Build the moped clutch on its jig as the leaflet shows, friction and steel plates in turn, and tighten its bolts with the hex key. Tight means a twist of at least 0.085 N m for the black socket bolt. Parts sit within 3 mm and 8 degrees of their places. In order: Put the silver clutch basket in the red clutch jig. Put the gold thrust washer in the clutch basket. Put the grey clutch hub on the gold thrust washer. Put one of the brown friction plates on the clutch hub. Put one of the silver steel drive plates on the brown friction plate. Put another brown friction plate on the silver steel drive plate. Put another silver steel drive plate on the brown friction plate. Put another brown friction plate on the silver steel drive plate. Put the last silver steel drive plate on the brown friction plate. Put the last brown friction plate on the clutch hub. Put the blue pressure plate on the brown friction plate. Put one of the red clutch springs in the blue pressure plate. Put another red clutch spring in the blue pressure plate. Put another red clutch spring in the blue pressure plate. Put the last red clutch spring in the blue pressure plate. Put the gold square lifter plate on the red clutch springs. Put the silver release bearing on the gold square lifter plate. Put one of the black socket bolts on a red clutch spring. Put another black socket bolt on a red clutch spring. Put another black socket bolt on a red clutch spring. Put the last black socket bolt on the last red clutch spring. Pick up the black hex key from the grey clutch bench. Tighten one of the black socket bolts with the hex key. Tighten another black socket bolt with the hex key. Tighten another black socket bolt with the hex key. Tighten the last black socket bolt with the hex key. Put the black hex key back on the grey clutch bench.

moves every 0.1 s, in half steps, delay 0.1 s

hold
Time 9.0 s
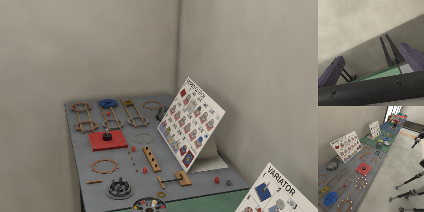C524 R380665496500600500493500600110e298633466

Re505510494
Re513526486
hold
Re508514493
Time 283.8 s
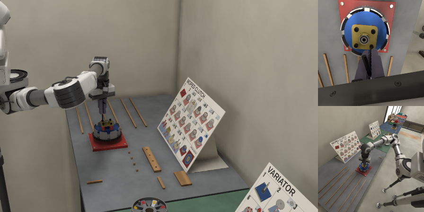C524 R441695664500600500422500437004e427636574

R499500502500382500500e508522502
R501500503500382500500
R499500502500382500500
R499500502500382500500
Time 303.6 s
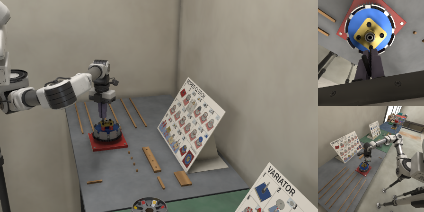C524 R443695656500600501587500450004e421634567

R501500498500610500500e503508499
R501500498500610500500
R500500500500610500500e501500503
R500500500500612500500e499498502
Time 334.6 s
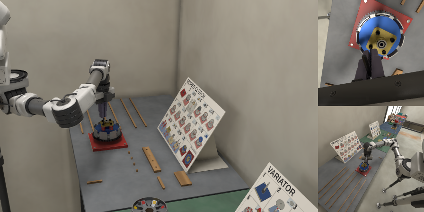C524 R443695656500600501553499585004e426651567

R500500500500392500500e498494499
R500500500500392500500
R498500499500392500500e498494499
R500500500500400500500e496486498
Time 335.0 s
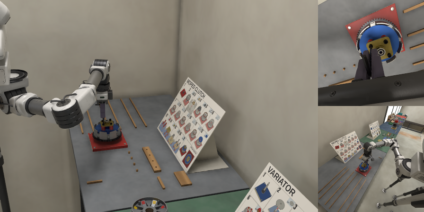C524 R443695656499600501476499597004e426651567

R501498498498438499500
R500500500500478500500
R500500500500496500500
hold
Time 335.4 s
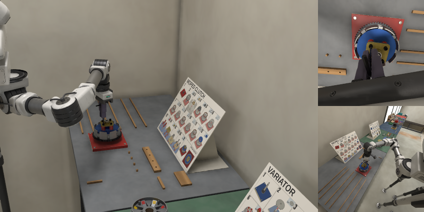C524 R443695655500600501442499581004e426649567

hold
R500502500
R500506500
R498508499
R498506499500502500500
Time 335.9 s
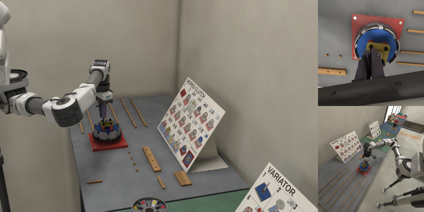C524 R443695655500600500441499581004e426650567

R500504500500516500500
R503500499500530500500
R503498499500536500500
R502498501500536500500
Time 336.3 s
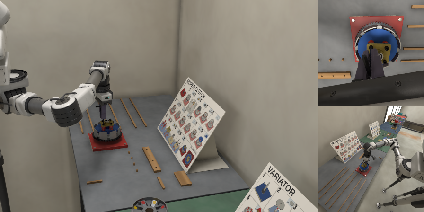C524 R443696655499600501454499589004e426649566

R502498501500538500500
R500498500501538498500
R501500498501536498500
R501500498500536500500
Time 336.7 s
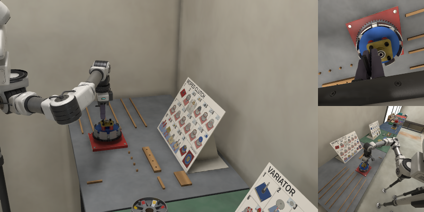C524 R443696655499600501480499598004e425647566

R502498501500538500500
R502498501498538499500
R503498499498538499500
R501500498501536498500
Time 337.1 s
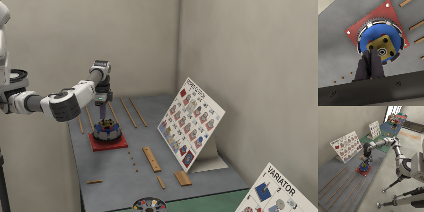C524 R443696656499600501507500600004e424645566

R501500498501528498500
R500500500500498500500
hold
hold
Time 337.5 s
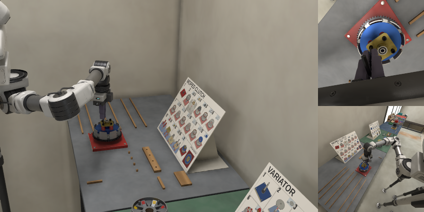C524 R443696655499600501517499599004e424644566

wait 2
R500492500
R500484500500498500500
R500482500498494499500
R500486500499488497500
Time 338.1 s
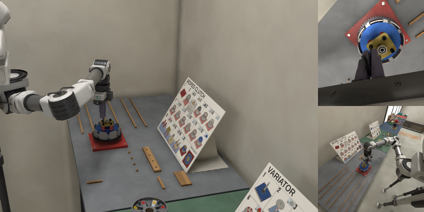C524 R443695655499600501516499599004e424643566

R503492504499486497500
R505498509500486500500
R510500516499486502500
R516500523500486500500
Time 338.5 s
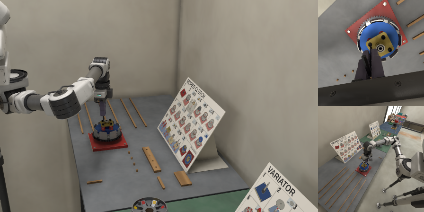C524 R444693656500600501507499600004e425643567

R518500528500486500500
R518500528500486500500
R518500526500486500500
R517502526501486498500
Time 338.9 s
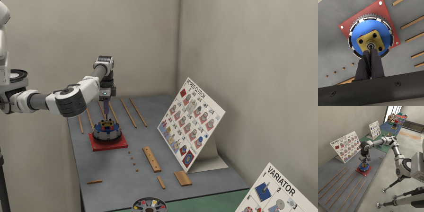C524 R447693662499600500496500600004e429643573

R511502519501486498500
R507502512500488500500
R504504506500488500500
R502506501500486500500
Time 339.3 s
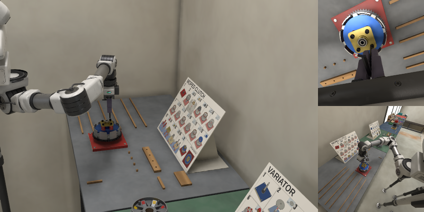C524 R450693666500600500486500599004e432644577

hold
R500502500
hold
hold
R500502500
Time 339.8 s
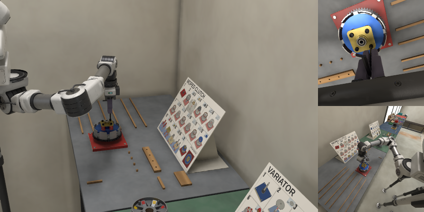C524 R450694666500600500480500598004e432645577

R500504500
R499506502
R499506502500508500500
R500504500500548500500
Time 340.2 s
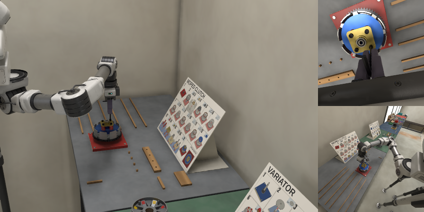C524 R450695666500600500481500598004e433645577

R500502500500590500500
R500500500500610500500
R500500500500616500500
R500500500500616500500
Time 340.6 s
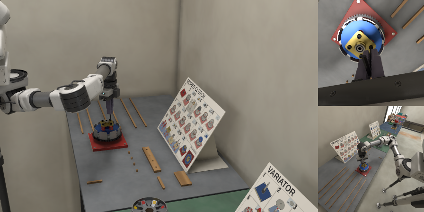C524 R450695667500600500544500590004e432641577

R500502500500616500500
R500502500500616500500e495482502
R500500500500616500500e497492501
R500500500500616500500e496488503
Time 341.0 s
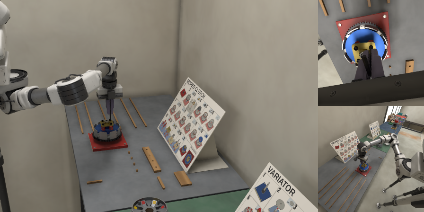C524 R450695667500600500597500524004e430635578

R500500500500616500500e501500503
R500500500500616500500
R502500501500616500500e504506502
R500500500499616502500e502504501
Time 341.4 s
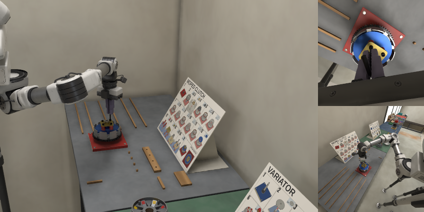C524 R450695667500600500582500442004e429633578

R500500500499616502500e502504501
R500500500500616500500e500500500
R500500500500616500500e498498499
R500500500500616500500e501504498
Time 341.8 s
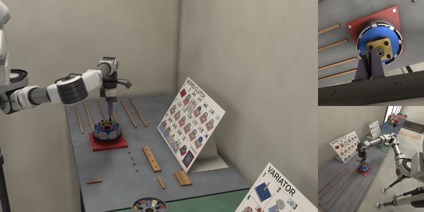C524 R450695666499600500509500400004e429634578

R500500500500618500500
R500500500500618500500e501504498
R498500499500616500500
R500500500500616500500e493482501
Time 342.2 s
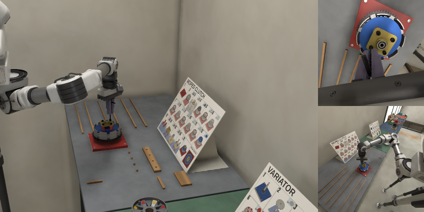C524 R450695666499600501430500429004e429633578

R500500500500608500500
R500500500500568500500
R500500500500526500500
hold
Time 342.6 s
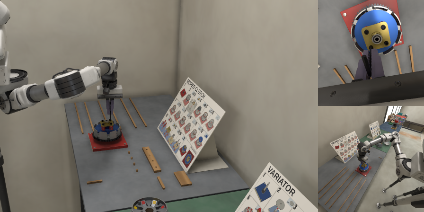C524 R450695666499600500401500483004e427629578

hold
R500496500
R500490500500492500500
R500492500502450501500
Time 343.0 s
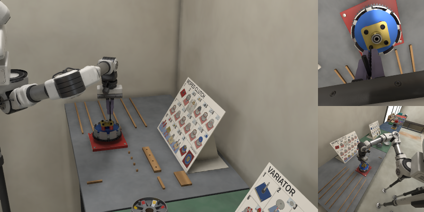C524 R450695666499600500401499483004e427628578

R502498501502406501500
R502500501500386500500
R502500501501384498500e516544499
R499500502501382498500
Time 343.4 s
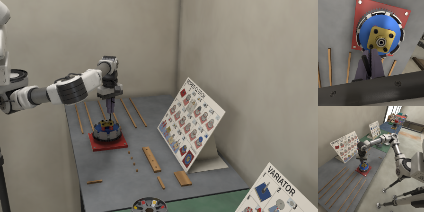C524 R450694666499600501434500425004e429634578

R499500502500380500500
R499500502498382499500
R499500502500382500500e512538503
R499500502500382500500
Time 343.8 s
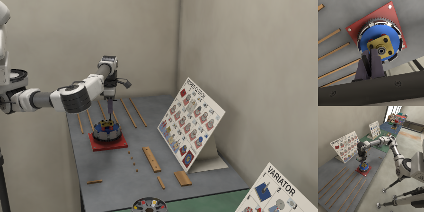C524 R450694667500600500515500401004e432642578

R500502500500382500500
R500500500500382500500
R497500501500380500500e504512502
R500500500500380500500e500498500
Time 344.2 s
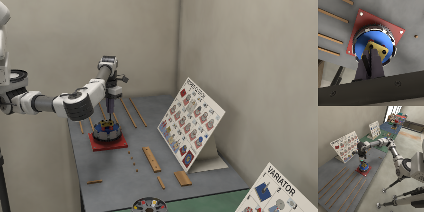C524 R450694667499600500586500449004e434649578

R500500500500382500500
R498500499502382501500e500506500
R497500501502380501500e497496496
R498500499500382500500
